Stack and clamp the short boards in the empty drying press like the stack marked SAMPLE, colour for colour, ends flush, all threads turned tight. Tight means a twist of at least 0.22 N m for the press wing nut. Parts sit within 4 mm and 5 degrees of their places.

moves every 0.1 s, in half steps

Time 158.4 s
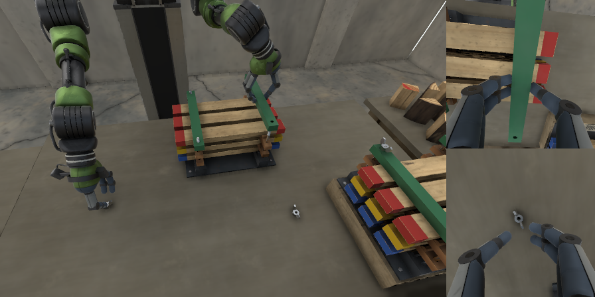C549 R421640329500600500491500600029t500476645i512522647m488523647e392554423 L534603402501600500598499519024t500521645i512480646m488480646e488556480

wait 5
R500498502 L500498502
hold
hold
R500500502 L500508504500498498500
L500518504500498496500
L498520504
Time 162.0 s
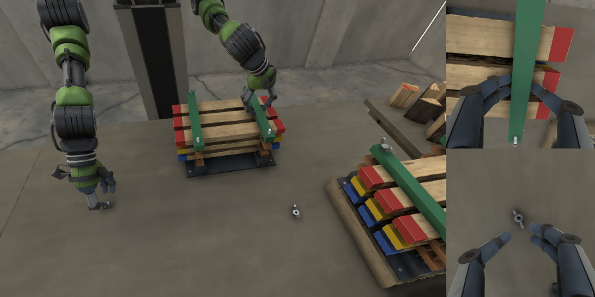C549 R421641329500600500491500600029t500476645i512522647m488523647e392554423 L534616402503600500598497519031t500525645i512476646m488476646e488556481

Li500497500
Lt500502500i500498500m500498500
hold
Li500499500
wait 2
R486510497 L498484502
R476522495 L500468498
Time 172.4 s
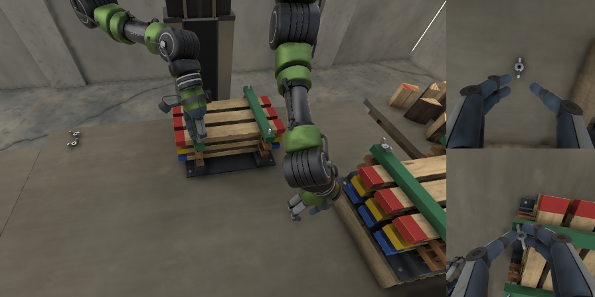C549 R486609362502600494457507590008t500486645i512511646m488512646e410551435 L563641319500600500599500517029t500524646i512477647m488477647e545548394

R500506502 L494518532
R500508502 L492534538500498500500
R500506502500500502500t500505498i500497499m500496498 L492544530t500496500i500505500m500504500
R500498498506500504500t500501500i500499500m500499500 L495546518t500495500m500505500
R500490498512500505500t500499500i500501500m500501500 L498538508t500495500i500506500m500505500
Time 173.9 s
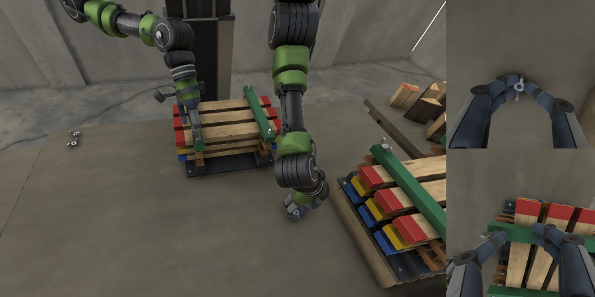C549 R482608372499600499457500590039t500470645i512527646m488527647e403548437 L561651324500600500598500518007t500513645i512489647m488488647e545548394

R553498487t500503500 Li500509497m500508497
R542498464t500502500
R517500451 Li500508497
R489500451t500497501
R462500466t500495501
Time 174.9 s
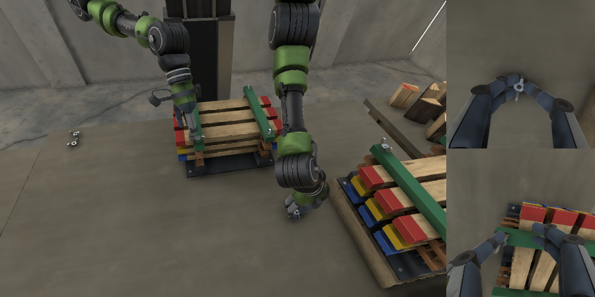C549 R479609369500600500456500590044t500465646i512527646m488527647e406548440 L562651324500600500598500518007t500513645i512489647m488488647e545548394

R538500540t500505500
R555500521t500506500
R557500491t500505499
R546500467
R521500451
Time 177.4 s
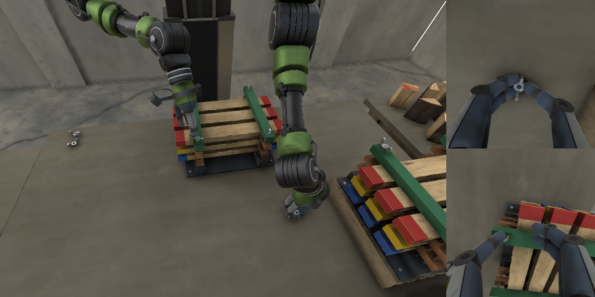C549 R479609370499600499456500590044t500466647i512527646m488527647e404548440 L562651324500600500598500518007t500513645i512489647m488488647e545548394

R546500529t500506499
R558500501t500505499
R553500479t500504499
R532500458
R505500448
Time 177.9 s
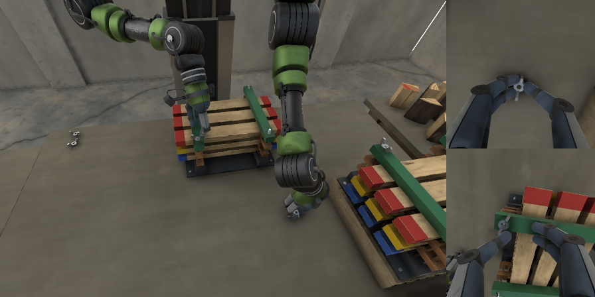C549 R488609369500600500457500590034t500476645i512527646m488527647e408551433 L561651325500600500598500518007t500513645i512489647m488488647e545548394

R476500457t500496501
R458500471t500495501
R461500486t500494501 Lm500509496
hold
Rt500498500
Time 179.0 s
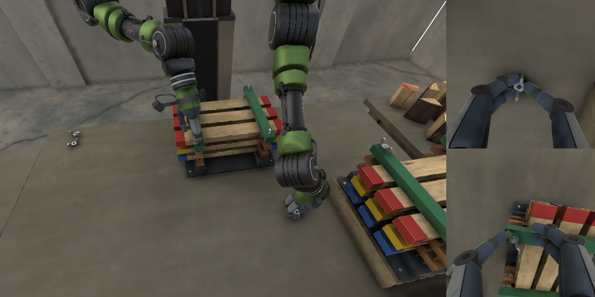C549 R482608364500600500456500590041t500469646i512527646m488527647e410551438 L561649324500600500599500517007t500513645i512489647m488488646e544548395

R484456495500522500500t500505499 L464422496500518500500
R476464493500534500500i500499500m500498500 L444406495500528500500
R471474488500542500500t500504499i500496499m500496499 L426396492500536500500
R467484486500546502500t500501500i500499500m500499500 L416394489500542500500
R465496486500548502500t500504499i500497499m500497499 L410392489500546500500
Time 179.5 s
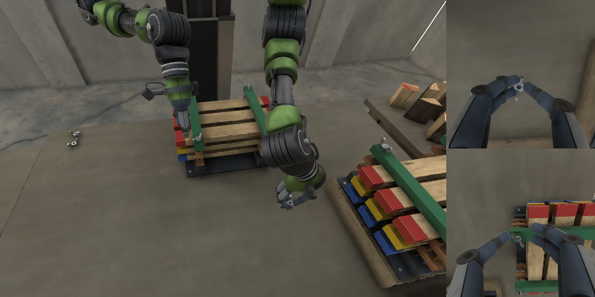C549 R477601362500600500478500597033t500475645i512525646m488525646e411551438 L550631323500600500600500498007t500513645i512489647m488488646e541553406

R465504486500550502500t500501501i500498501m500498501 L411394489500546500500
R465508488500550500500t500502500i500499500m500498500 L414398489500544500500
R463508488498550500500t500500501i500499501 L422408489500540500500
R463508488498548502500 L432418492500534502500
R463508488500548502500 L444434493500528502500
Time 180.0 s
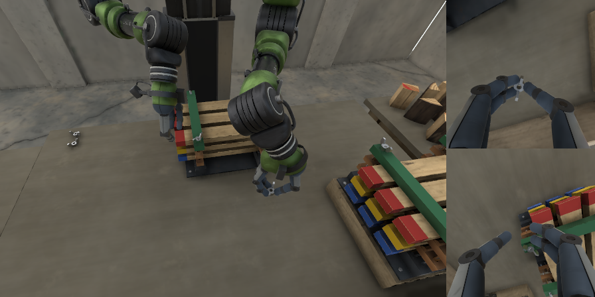C549 R469602359500600500513500599030t500476645i512523647m488523646e413551439 L533611320501600500595499468007t500513645i512489647m488488646e538553410

R463508488500548502500 L458450496500522502500
R461510488500550502500 L472466496500514500500
R461510488500550502500
R461510490500550500500
R461510490500548500500
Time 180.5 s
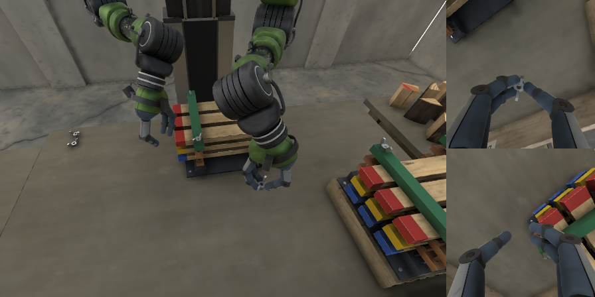C549 R461605356500600500546500589030t500476646i512523647m488523646e417552439 L527604319500600500591500459007t500513645i512489647m488488646e537553409

R459510490500548500500
R457510489500548502500
R455510489500550502500
R454512491500550502500
R454512491500548502500
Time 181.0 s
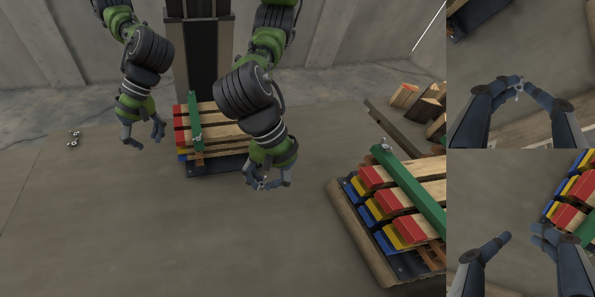C549 R452607353500600501574500567030t500476646i512523647m488523646e422553439 L527604319500600500591500459007t500513645i512489647m488488646e537553409

R452512493500548502500
R452512493500548502500
R450514493500550500500
R448514493500550500500
R446514495500548500500
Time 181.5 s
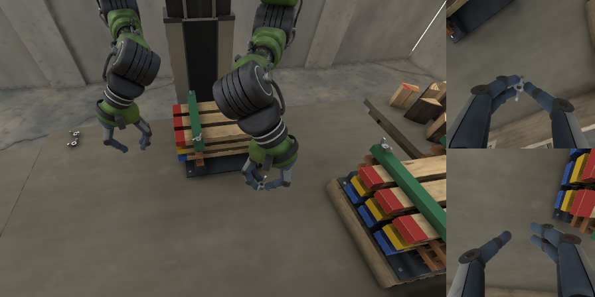C549 R442610351500600501593499537030t500476646i512523647m488523646e427554438 L527604319500600500591500459007t500513645i512489647m488488646e537553409

R444514497500548502500
R442514497500548502500
R440516499500550502500
R436518500500550502500
R434520504500548502500
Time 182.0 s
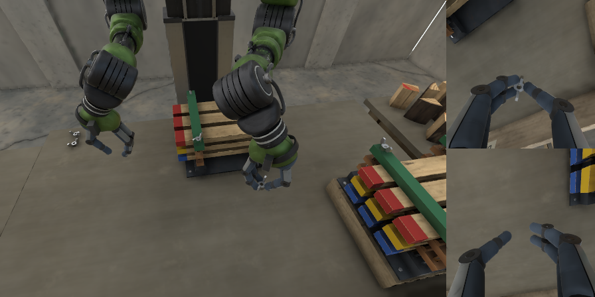C549 R430613350500600501600500503030t500476646i512523647m488523646e433555436 L527604319500600500591500459007t500513645i512489647m488488646e537553409

R430520504500548502500
R423522508500548500500
R417524511500550500500
R409528519500550502500
R400532526500548502500
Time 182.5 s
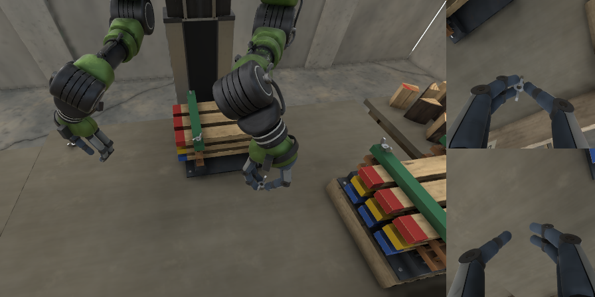C549 R414619351501600501595499468030t500476646i512523647m488523646e438556431 L527604319500600500591500459007t500513645i512489647m488488646e537553409

R392534536500546502500
R383538545500542502500
R381540555500538502500
R382540565500530502500
R387540576500522502500
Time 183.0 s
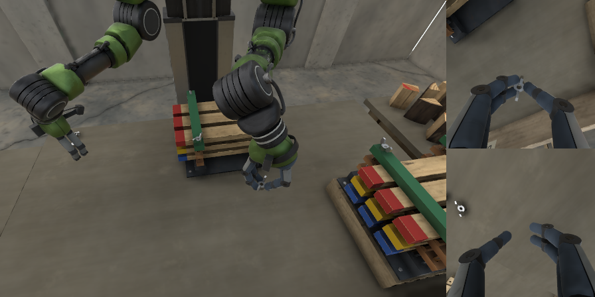C549 R390627361501600500581499442030t500476646i512523647m488523646e442556426 L527604319500600500591500459007t500513645i512489647m488488646e537553409

R393538582500516502500
R401538586500510502500
R409536589500506502500
R419534585
R433530578
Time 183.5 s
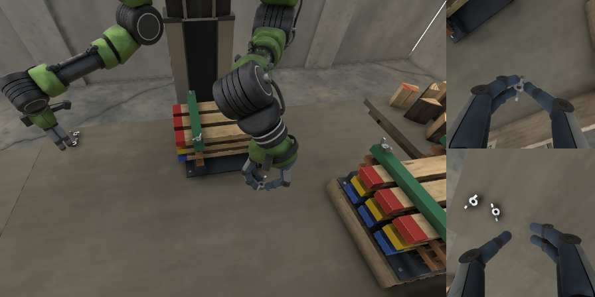C549 R369635377501600500576499435030t500476646i512523647m488523646e445557422 L527604319500600500591500459007t500513645i512489647m488488646e537553409

R450530563
R469528544502500502500
R483524525
hold
R498506506500500502500
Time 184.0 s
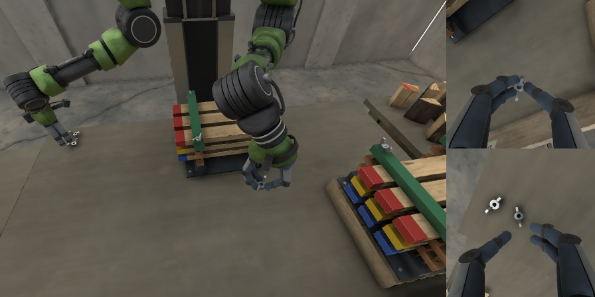C549 R362640386501600501576500435030t500476646i512523647m488523646e444557419 L527604319500600500591500459007t500513645i512489647m488488646e537553409

hold
hold
hold
R509508513500494500500
R517518523500488500500
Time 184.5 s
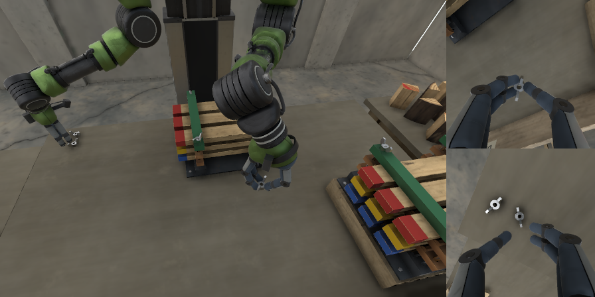C549 R362641387500600500577500436030t500476646i512523647m488523646e444557419 L527604319500600500591500459007t500513645i512489647m488488646e537553409

R520534529500484500500
R517546525500486502500t500505500i500495500m500496500
R511546517i500494500m500495500
R506540508t500505500i500494500
R502524504t500505500i500494500m500495500
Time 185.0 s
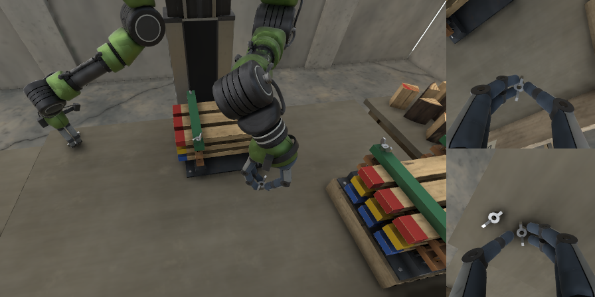C549 R365649391500600501582500442020t500481646i512518647m488519646e446556420 L527604319500600500591500459007t500513645i512489647m488488646e537553409

R500512502t500505500i500494500m500495500
Rt500505500i500494500m500495500
Rt500505500i500494500m500495500
Rt500501500i500497500m500495500
Rt500502499i500498499m500499500
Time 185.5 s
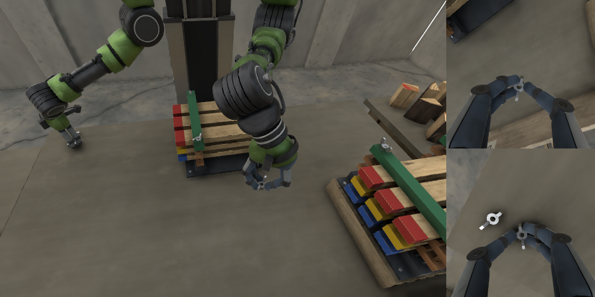C549 R365650391500600501582501442010t500485646i512512648m488513647e446557420 L527604319500600500591500459007t500513645i512489647m488488646e537553409

Rt500506498i500495498m500498499
Rt500509496i500493497m500495497
Rt500511496i500491497m500493497
Rt500510496
Ri500492497
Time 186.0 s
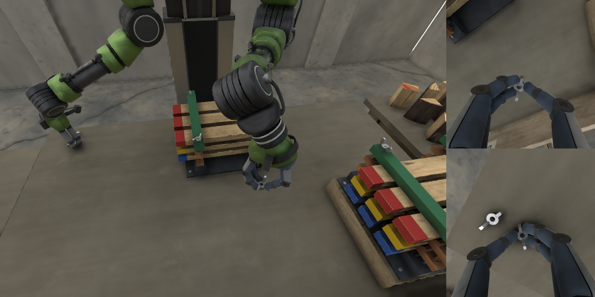C549 R365650391500600501582501442007t500487645i512511647m488513646e446557420 L527604319500600500591500459007t500513645i512489647m488488646e537553409

Rm500493497
Rt500507497i500494498m500494498
Rt500506498i500495498m500495498
R502490498 L500494504
R502474494 L500486504
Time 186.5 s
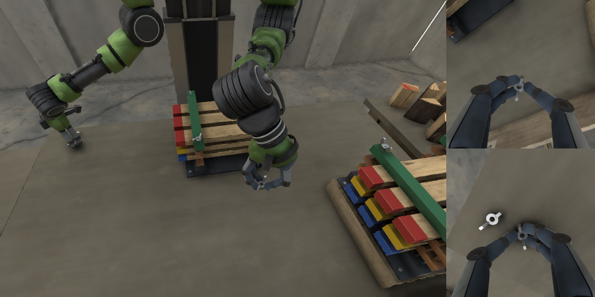C549 R365650390500600501582501442008t500487645i512511647m488513646e446557420 L527604319500600500591500459007t500513645i512489647m488488646e537553409

R503456476 L502480504
R507446452 L502478502
R514442425498498500500 L502482502
R524444403498496500500
R536446392500492498500
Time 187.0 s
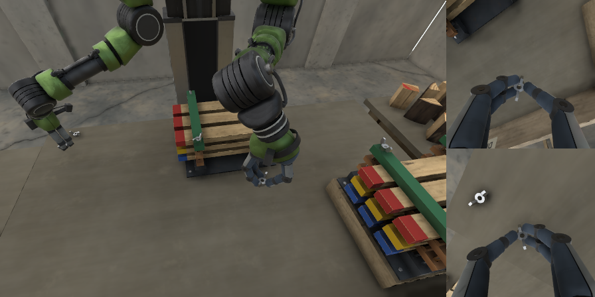C549 R368639377499600500582501443008t500487645i512511647m488513646e445557421 L527600319500600500591500459007t500513645i512489647m488488646e537553409

R550446391500488498500t500508497i500494498m500494498
R564444400500482498500i500493497m500493497
R579442410498476498500t500509496
R592442427498470498500
R604444442498464500500
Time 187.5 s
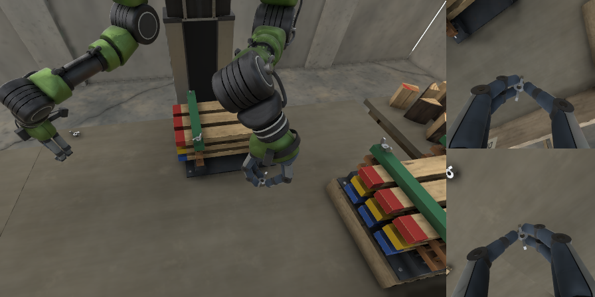C549 R382628358500600501590501456007t500488645i512511647m488513646e441557422 L527600319500600500591500459007t500513645i512489647m488488646e536553409

R611446458500458500500m500492497
R612450472500454498500
R609456486500452498500
R604460496498452498500
R602464504498452498500
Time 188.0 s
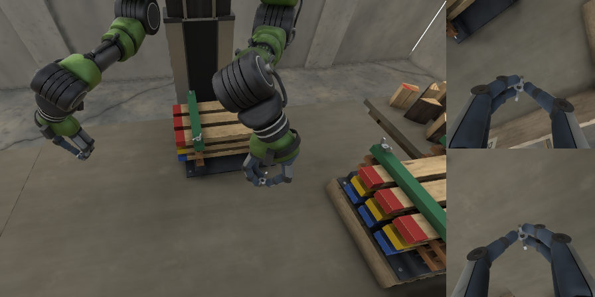C549 R405619353499600501599501487007t500488645i512511647m488513646e441555433 L527600319500600500591500459007t500513645i512489647m488488646e537553409

R600466510498452498500
R597468516500454498500
R593470517500454498500
R589474519500454498500
R583476521500456498500
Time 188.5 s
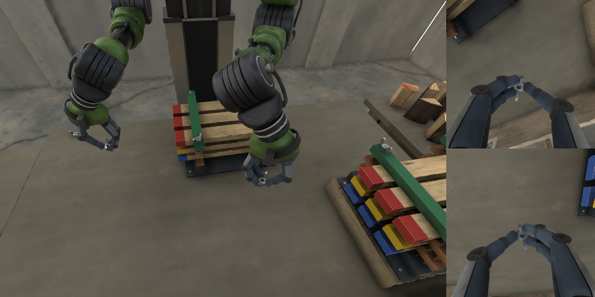C549 R424613355499600500598501520007t500488645i512511647m488513646e434553444 L527600319500600500591500459007t500513645i512489647m488488646e536553409

R575480522500460498500
R565482520500466498500
R551486517500472498500
R539488512500478500500t500505499i500495498m500494498
R525492509500486500500
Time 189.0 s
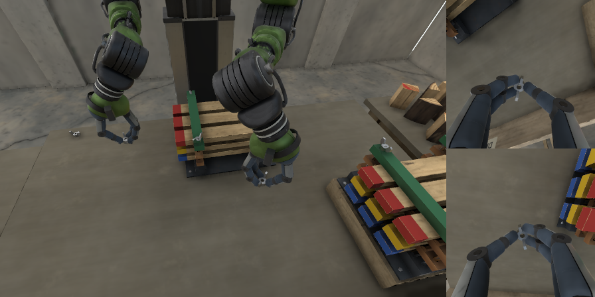C549 R436609358499600500591500541008t500487645i512511647m488513646e426551447 L527600319500600500591500459007t500513645i512489647m488488646e537553409

hold
Rt500506498
hold
hold
B497501500
B488505500
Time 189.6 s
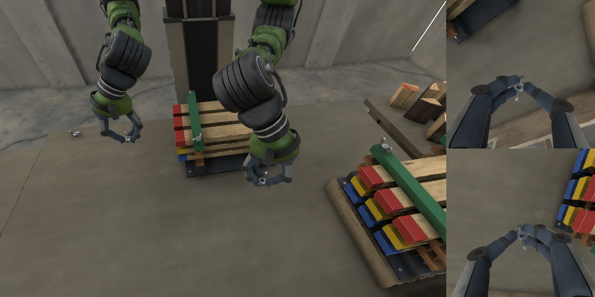C549 R437609359500600501590500543008t500487646i512511646m488513646e425550448 L527600320500600500591500459007t500513645i512489647m488488646e537553409

B475511500
B462517500
B453522500
B446525500
B442527500
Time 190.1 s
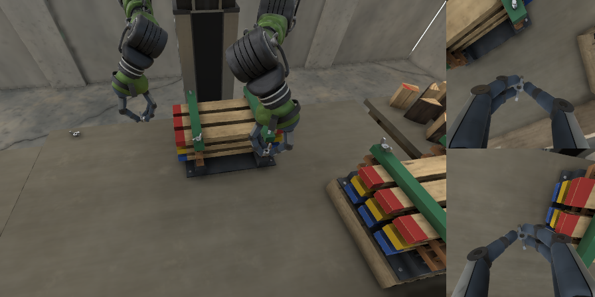C549 R443609384500600500590500543008t500487646i512511646m488513646e429550470 L533600345500600500591500459007t500513645i512489647m488488646e542553431

B442526500
B447525500
B454521501
B463517501
B474512500
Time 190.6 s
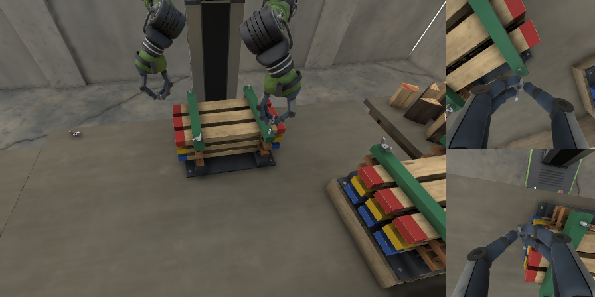C549 R450609411499600500590501543008t500487646i512511646m488513646e437551497 L540600372500600499591500459007t500513645i512489647m488488646e549553459

B487506500
hold
L498504492502500500500
hold
R500500500
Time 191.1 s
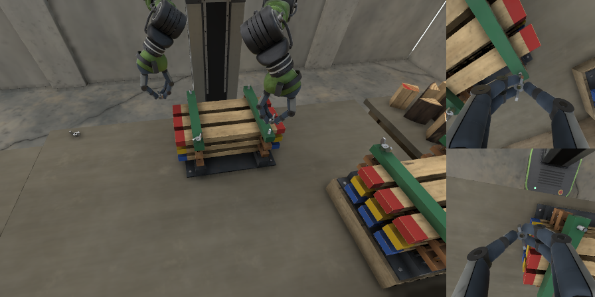C549 R450609411500600501590500543008t500487646i512511646m488513646e438551500 L540601372500600500591500459007t500513645i512489647m488488646e549553462

hold
hold
hold
hold
hold
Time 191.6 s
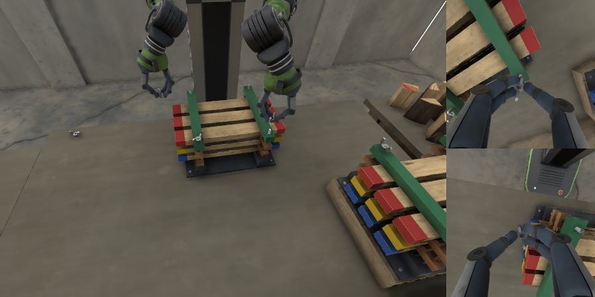C549 R450609412500600500590500543008t500487646i512511646m488513646e438550501 L540600373500600500591500459007t500513645i512489647m488488646e550553462

hold
hold
hold
L500498506500504500500
L498498506500508502500
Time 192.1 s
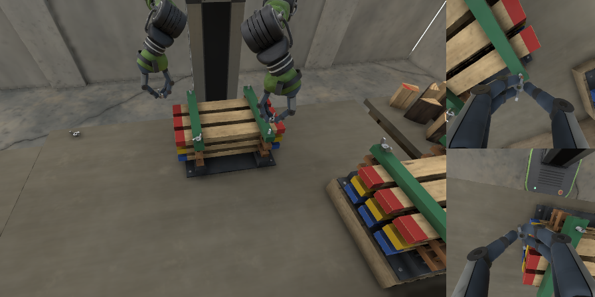C549 R450609412500600500590500543008t500487646i512511646m488513646e438550501 L540600373500600500591500458007t500513645i512489647m488488646e550553462

L496498506500514502500
L494498506498518502500
L492500508498520502500
L492500508498520502500
L494506506500516502500
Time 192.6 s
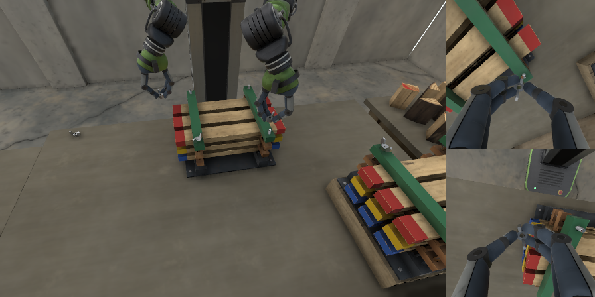C549 R450609412500600500590500543008t500487646i512511646m488513646e438550501 L539600374499600500585501447007t500513645i512489647m488488646e550554465

L496510506500512502500
L498510504
L500508504
hold
hold
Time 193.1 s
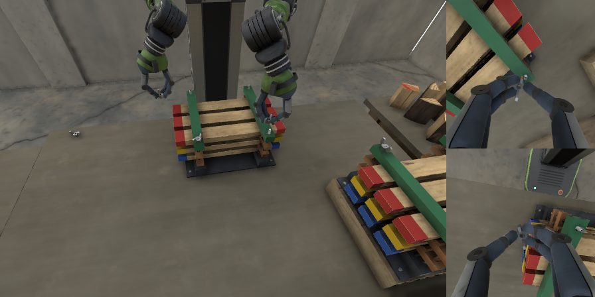C549 R450609412500600500590500543008t500487646i512511646m488513646e438550501 L538602374498600500583502444007t500513645i512489647m488488646e551554466

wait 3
L506504496
L512510493
L515518491
Rt500507497i500496499 L514522493
L510522497500500502500
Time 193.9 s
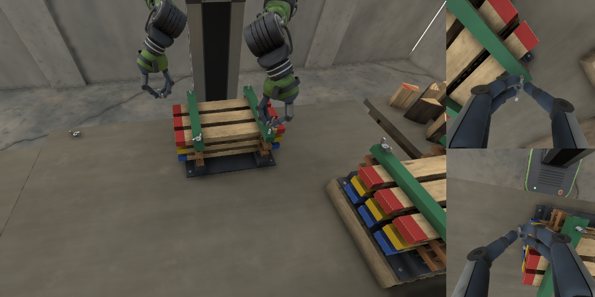C549 R450609412500600500590500543008t500487646i512511647m488513646e438550501 L540605373498600500583502444007t500513645i512489647m488488646e551554465

L506522500
L502518502
L500514502
L500510502
L500506502
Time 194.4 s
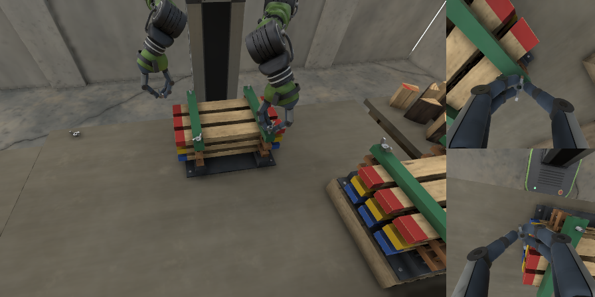C549 R450609412500600500590500543008t500487645i512512647m488513646e438550501 L541609372497600500583502444007t500513645i512489647m488488646e551554465

Ri500494498 L500504502
hold
Rm500493498
hold
Rt500507497
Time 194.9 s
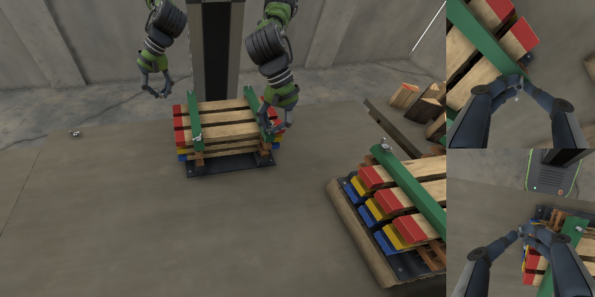C549 R450609412500600500590500543008t500487645i512511647m488513646e438550501 L541609372497600500583502444007t500513645i512489647m488488646e551554465

hold
hold
L500502502
L500506502
L500508502
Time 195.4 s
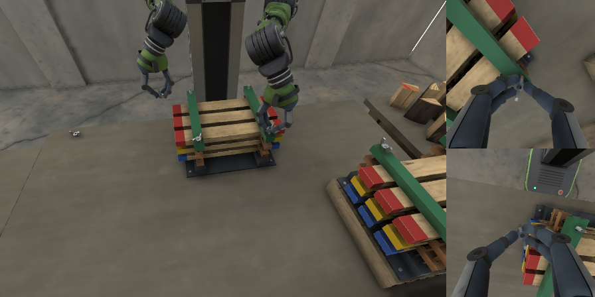C549 R450609412500600500590500543008t500487645i512511647m488513647e438550501 L541610372497600500583502444007t500513645i512489647m488488646e551554465

L502506502500500498500t500493497i500506498m500507497
L502496502500500496500t500498499i500502499m500502499
L502488502500500494500t500501500i500499500m500499500
L498484500t500502500i500498500m500498500
L490484497t500503500i500497500m500497500
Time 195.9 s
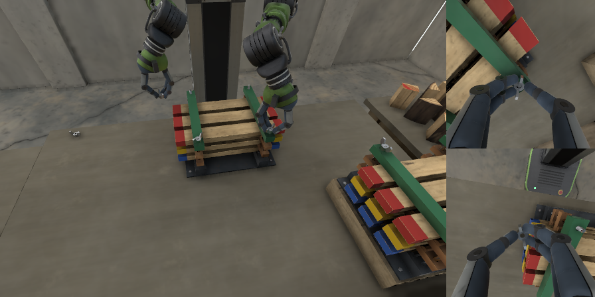C549 R450609412500600500590500543008t500487645i512511647m488513647e438550501 L541609372500600500583500444010t500515646i512487647m488486647e551554465

L472488494t500504500i500496500m500496500
L454494493t500511500i500487500m500489500
L443496507t500511500i500487500m500489500
L444498527t500509500i500490499m500491500
L465500550
